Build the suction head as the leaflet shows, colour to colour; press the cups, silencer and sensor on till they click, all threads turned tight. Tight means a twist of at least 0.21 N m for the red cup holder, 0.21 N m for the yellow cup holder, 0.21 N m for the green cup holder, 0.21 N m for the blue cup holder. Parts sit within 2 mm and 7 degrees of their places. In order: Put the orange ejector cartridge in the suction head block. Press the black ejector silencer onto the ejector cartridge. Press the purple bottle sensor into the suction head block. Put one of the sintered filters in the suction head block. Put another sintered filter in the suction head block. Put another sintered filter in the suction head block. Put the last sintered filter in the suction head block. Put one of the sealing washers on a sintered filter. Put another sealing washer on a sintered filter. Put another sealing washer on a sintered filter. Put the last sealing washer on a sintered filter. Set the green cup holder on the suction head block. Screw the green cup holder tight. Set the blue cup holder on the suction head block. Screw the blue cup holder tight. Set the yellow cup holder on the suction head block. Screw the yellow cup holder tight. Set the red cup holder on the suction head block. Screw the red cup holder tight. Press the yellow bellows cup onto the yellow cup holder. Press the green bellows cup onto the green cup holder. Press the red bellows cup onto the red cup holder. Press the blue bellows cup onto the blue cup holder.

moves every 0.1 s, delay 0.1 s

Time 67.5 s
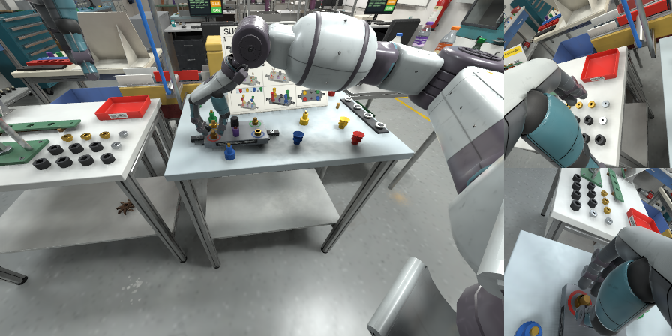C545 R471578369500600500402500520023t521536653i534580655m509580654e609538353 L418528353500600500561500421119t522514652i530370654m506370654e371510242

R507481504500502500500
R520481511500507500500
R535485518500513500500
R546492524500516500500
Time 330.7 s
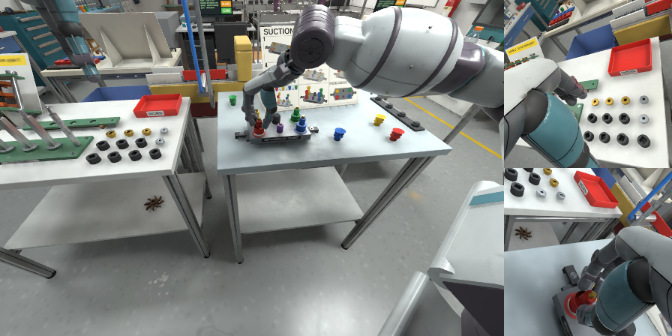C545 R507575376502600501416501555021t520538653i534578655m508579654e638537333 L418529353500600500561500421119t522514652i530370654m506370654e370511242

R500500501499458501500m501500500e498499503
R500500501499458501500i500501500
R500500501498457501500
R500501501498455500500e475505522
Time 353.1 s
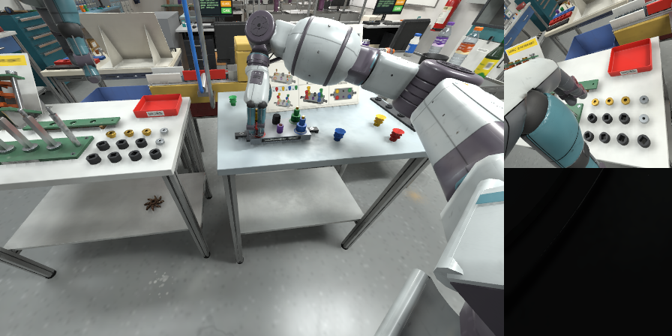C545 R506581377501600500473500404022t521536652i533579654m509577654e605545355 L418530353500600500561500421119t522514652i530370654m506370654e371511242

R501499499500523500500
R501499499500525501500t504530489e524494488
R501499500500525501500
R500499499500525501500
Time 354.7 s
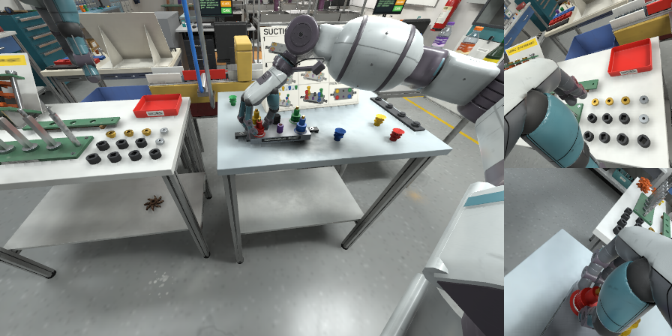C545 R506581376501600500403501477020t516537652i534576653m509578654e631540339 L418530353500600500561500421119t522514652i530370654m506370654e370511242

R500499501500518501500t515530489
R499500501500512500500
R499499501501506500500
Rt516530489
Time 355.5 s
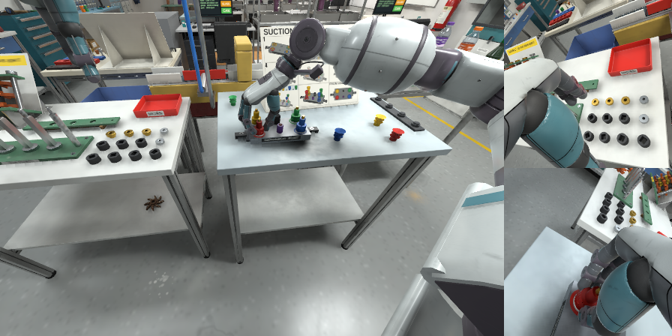C545 R507581376500600500400500494021t517537652i534576653m509579654e634539336 L418530353500600500561500421119t522514652i530370654m506370654e370511242

R499499501500519500500t517531488m498482491
hold
Rt519531488m498481491
R500500501501503500500
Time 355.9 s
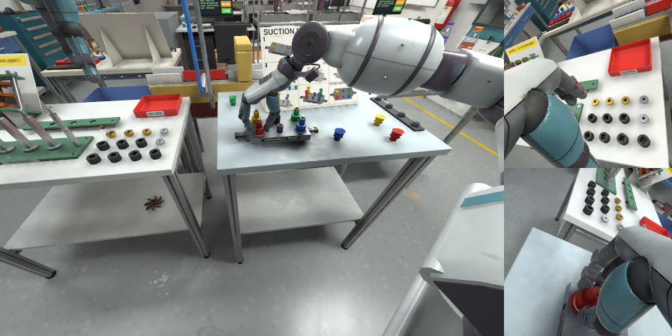C545 R506581376500600499400500509021t517536652i534576653m508579654e636539335 L418529353500600500561500421119t522514652i530370654m506370654e370511242

hold
hold
R500499503500502500500t504521493i498493498m500486494
Rt493499501i500499500m500496499
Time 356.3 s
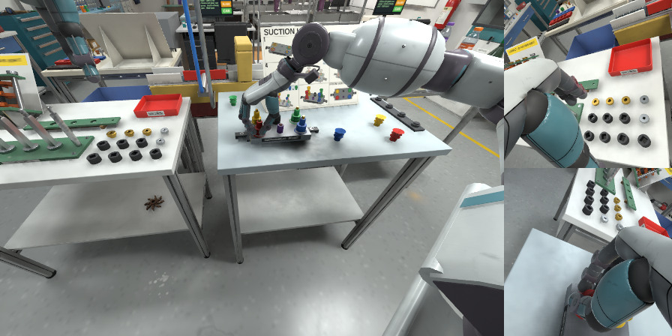C545 R506581375500600500401500510004t539551648i533572652m507577654e637538335 L418529353500600500561500421119t522514652i530370654m506370654e371511243

Rt491486505i501503501m500502501
R503499504i501504501m500503501
Rt491488503i501503500m500503500
Rt492495501i500502500m500502500
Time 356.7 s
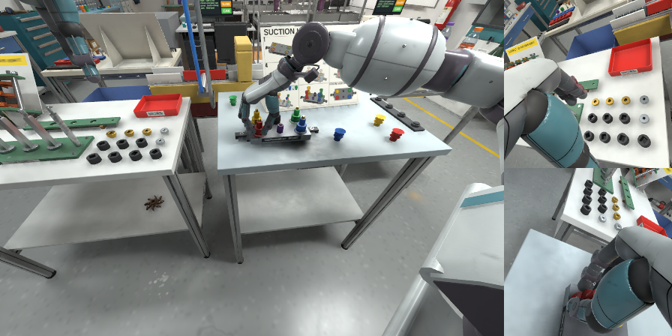C545 R506581376500600500401500511021t533537652i534577654m507580655e636538334 L418529353500600500561500421119t522514652i530370654m506370654e371511243

Rt493496500i500503500m500503500
Rt492492500i499508500m501507500
Rt491489500i499513501m501509500
hold
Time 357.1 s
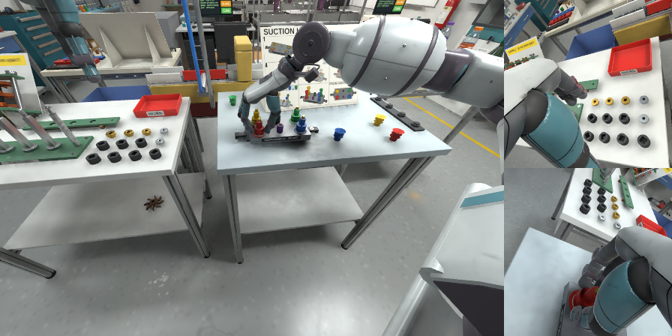C545 R506581376500600500401500511037t524529653i533585654m508587655e637538334 L418530353500600500561500421119t522514652i530370654m506370654e371511242

Rt498496501i500505501
hold
R500499500t501501500m501500500
R500492500t500501500
R500481500
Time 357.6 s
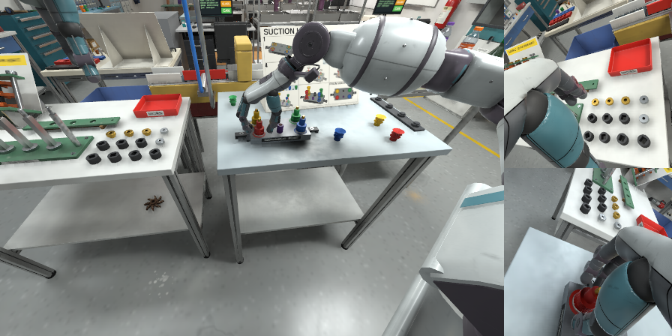C545 R506581376500600500401500511045t522525653i533590655m509590655e636538334 L418530353500600500561500421119t522514652i530370654m506370654e371511242

R500467500500501500500
R502457501500502500500e497493504
R515455504500506500500
R530461507500509500500
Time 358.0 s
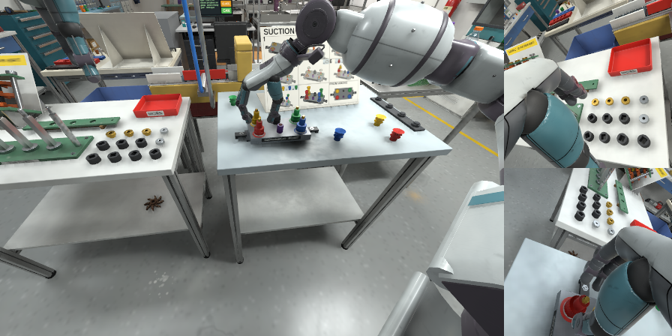C545 R507567377500600500401500513044t521526653i533590655m509590655e636536334 L418530353500600500561500421119t522514652i530370654m506370654e371511242

R547479510500511500500
R555495512500511500500
R559507513500511500500
R559509513500511499500e532496459
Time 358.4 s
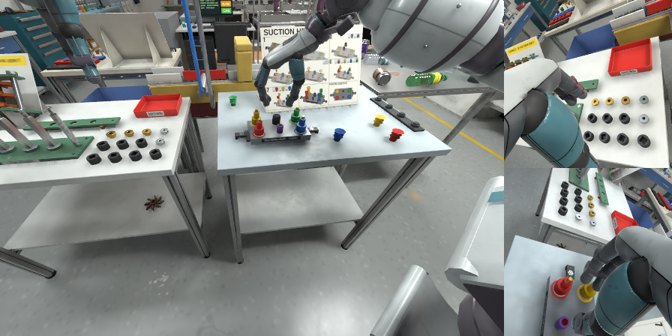C545 R525560381500600500404500528044t521526653i533590655m509590655e649533321 L418530353500600500561500421119t522514652i530370654m506370654e370511242

R559510513500511499500
R559509513500511500500
R559510513500511500500
R559510513500511499500
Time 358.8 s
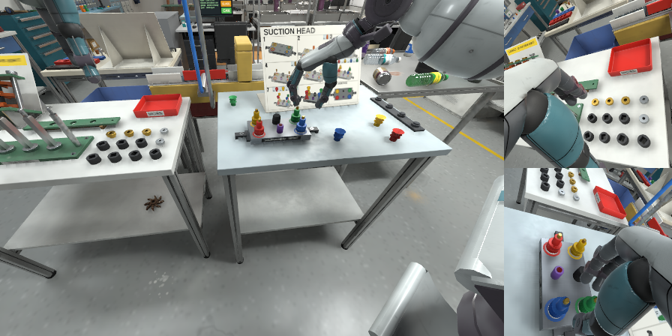C545 R549564386500600500409500542044t521526653i533590655m509590655e660531304 L418530353500600500561500421119t522514652i530370654m506370654e371511242

R559510513500512499500e517498465
R558509513500512499500
R558509513500511500500
R558509513500511500500
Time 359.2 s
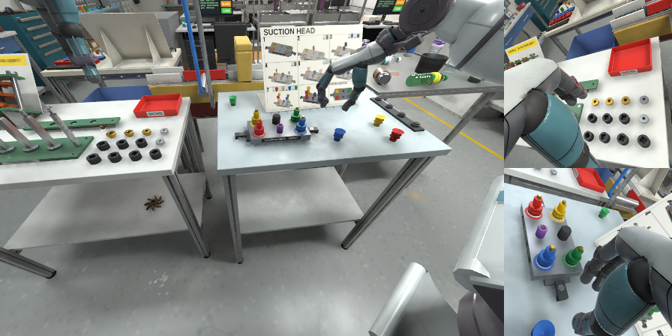C545 R572568391500600500417500556044t521526653i533590655m509590655e666529290 L418530353500600500561500421119t522514652i530370654m506370654e370511242

R559510513500511500500e510498472
R559509513500511499500e508499476
R559510513500511499500e507500478
R557510513500511499500e505500483
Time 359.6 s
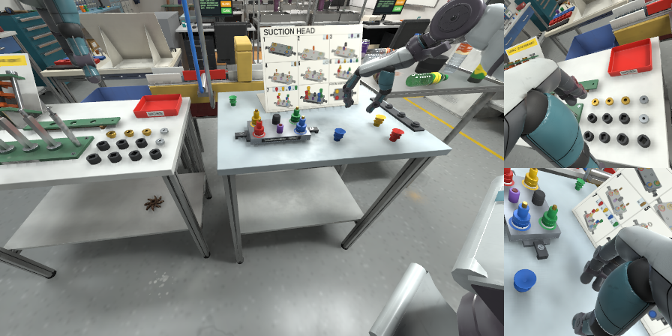C545 R596572396500600500426500568044t521526653i533590655m509590655e669529281 L418530353500600500561500421119t522514652i530370654m506370654e370511242

R551511511501510499500
R542511509501508499500
R529511506500506499500
R517510504
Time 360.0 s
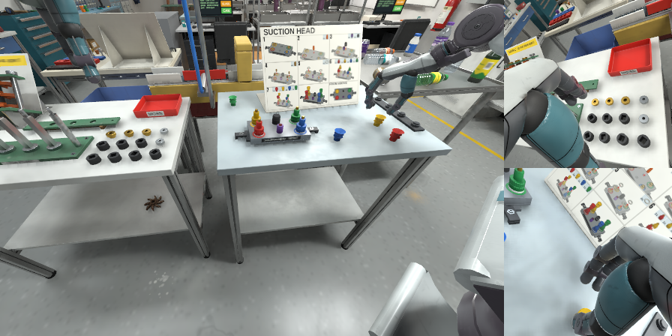C545 R615576400500600500436500577044t521526653i533590655m509590655e670529276 L418530353500600500561500421119t522514652i530370654m506370654e370511242

R507507502500502499500
hold
hold
hold
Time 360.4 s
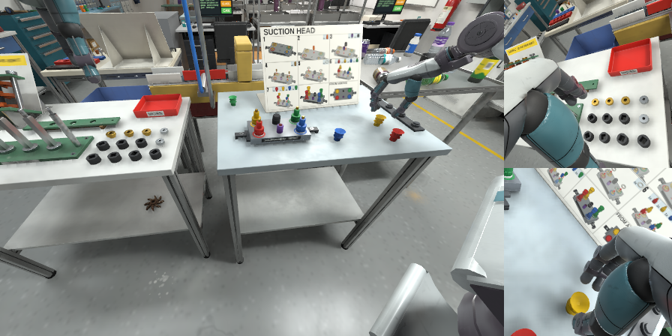C545 R618578401500600499438501578044t521526653i533590655m509590655e670528275 L418530353500600500561500421119t522514652i530370654m506370654e370511242

R499506500
R499512500
R500518500
R500520501
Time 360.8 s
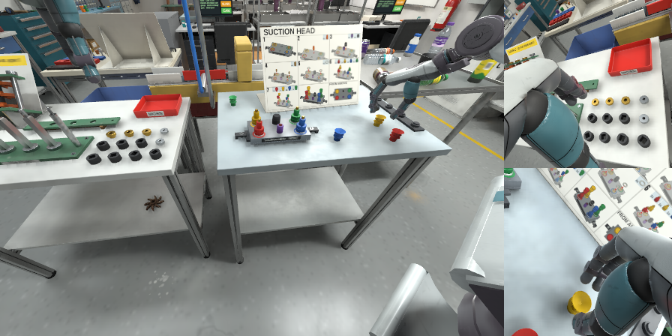C545 R618581401501600500438501578044t521526653i533590655m509590655e670528275 L418530353500600500561500421119t522514652i530370654m506370654e370511242

R500517500
R500511500
R500505500
hold
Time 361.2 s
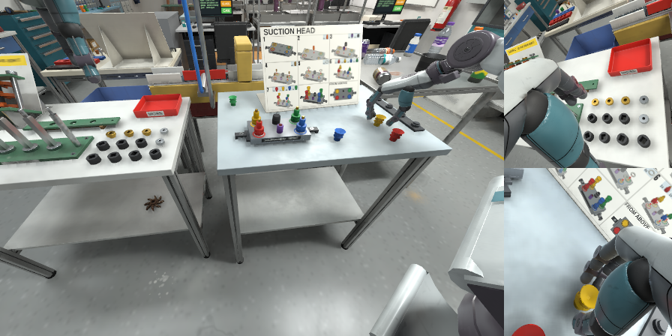C545 R618587401501600500438501578044t521526653i533590655m509590655e670529275 L418530353500600500561500421119t522514652i530370654m506370654e370511242

hold
hold
Rt500503500i500496500m500496500
Rt500505500i500495500m500495500
Rt500505500i500495500m500495500
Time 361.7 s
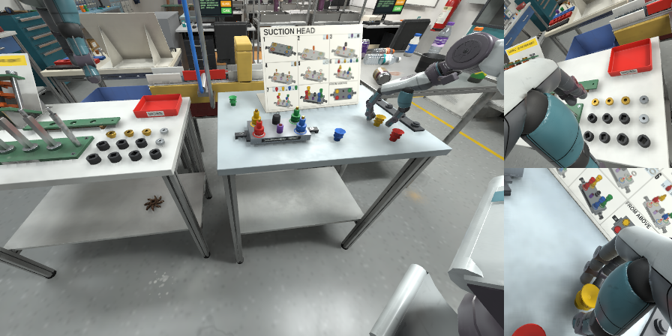C545 R618587401501600500438501578039t522528653i533587655m509587655e670529275 L418530353500600500561500421119t522514652i530370654m506370654e370511242

Rt500504500i500495500m500495500
Rt500504500i500495500m500495500
Rt500504500i500494500m500495500
Rt500504500i500494500m500494500
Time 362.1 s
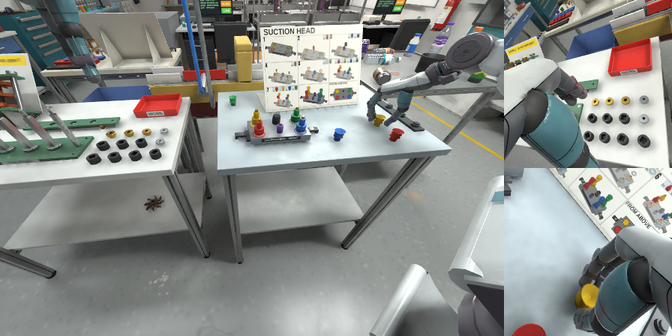C545 R618587401501600500438501578028t522533653i533581655m509581655e670529275 L418530353500600500561500421119t522514652i530370654m506370654e370511242

Rt500504500i500494500m500494500
Rt500499500i500499500m500498500
Rt500509498i499496499m499496498
Rt501519494i499492497m499493496
